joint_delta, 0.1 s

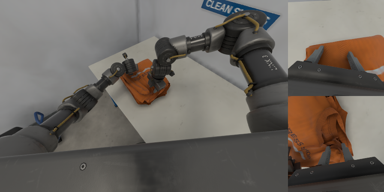R joints 95 17 -108 108 -68 -10 63, 498 -99 116, 15 8 -98, -87 -45 -17, 36. L joints 50 4 -52 70 -24 -74 -102, 718 50 82, 67 7 -74, 9 -100 0, 77. Torso joints 762. Base. Head -5 58. Camera 118 -6 644, 53 -5 -85, -9 -100 0

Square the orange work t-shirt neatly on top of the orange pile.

R511512505512495509500500 L499500502497500503500501 B500500500
